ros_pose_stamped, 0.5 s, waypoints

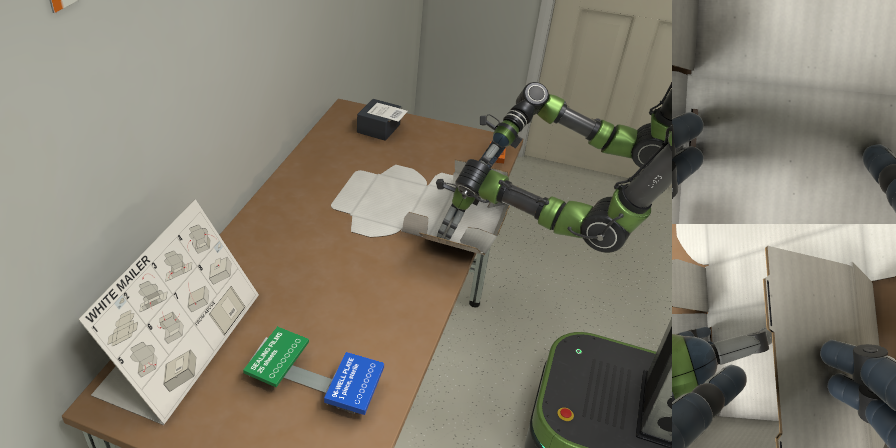R 552 -72 922, 38 34 -86, -1 -93 -37, 48, tips 0 -32 146, 12 31 147, -12 35 147. L 594 51 801, 26 2 -96, -1 -100 -3, 99, tips 0 59 146, 12 -57 146, -12 -58 146. Base. Camera 285 1591 2063, 30 -71 -63, -92 -39 0
right_pose: {position: {x: 0.5524, y: -0.0721, z: 0.9224}, orientation: {x: -0.963, y: 0.042, z: -0.192, w: 0.183}}
right_gripper: {position: 0.0478}
right_thumb: {thumb_x: 0.0000, thumb_y: -0.0322, thumb_z: 0.1456}
right_index: {index_x: 0.0115, index_y: 0.0308, index_z: 0.1470}
right_middle: {middle_x: -0.0115, middle_y: 0.0346, middle_z: 0.1467}
left_pose: {position: {x: 0.5941, y: 0.0512, z: 0.8005}, orientation: {x: -0.991, y: 0.006, z: -0.133, w: 0.012}}
left_gripper: {position: 0.0989}
left_thumb: {thumb_x: 0.0000, thumb_y: 0.0585, thumb_z: 0.1457}
left_index: {index_x: 0.0115, index_y: -0.0571, index_z: 0.1464}
left_middle: {middle_x: -0.0115, middle_y: -0.0579, middle_z: 0.1464}
base: {forward: 0.0000, left: 0.0000, turn_left: 0.000}

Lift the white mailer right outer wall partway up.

right_pose: {position: {x: 0.6016, y: -0.1538, z: 0.9655}, orientation: {x: -0.973, y: 0.076, z: -0.143, w: 0.163}}
right_gripper: {position: 0.0447}
right_thumb: {thumb_x: 0.0000, thumb_y: -0.0324, thumb_z: 0.1456}
right_index: {index_x: 0.0115, index_y: 0.0302, index_z: 0.1463}
right_middle: {middle_x: -0.0115, middle_y: 0.0276, middle_z: 0.1457}
left_pose: {position: {x: 0.5888, y: 0.0488, z: 0.8120}, orientation: {x: -0.991, y: 0.007, z: -0.130, w: 0.026}}
left_gripper: {position: 0.1013}
left_thumb: {thumb_x: 0.0000, thumb_y: 0.0615, thumb_z: 0.1447}
left_index: {index_x: 0.0115, index_y: -0.0573, index_z: 0.1464}
left_middle: {middle_x: -0.0115, middle_y: -0.0575, middle_z: 0.1465}
base: {forward: 0.0001, left: 0.0000, turn_left: 0.000}
